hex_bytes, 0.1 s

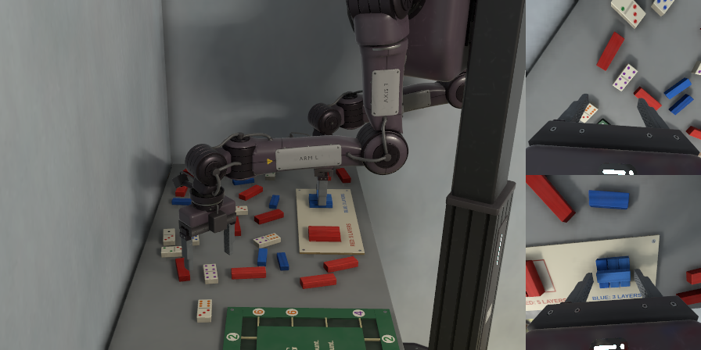R 155 779 1607, 0 100 -1, 2 1 100, 75. L -110 737 1222, 0 100 0, 78 0 63, 90. Base. Camera 813, 0 41 91, 100 0 0

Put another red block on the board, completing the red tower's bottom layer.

8038007D68008008005218008008008008008002F3800800800
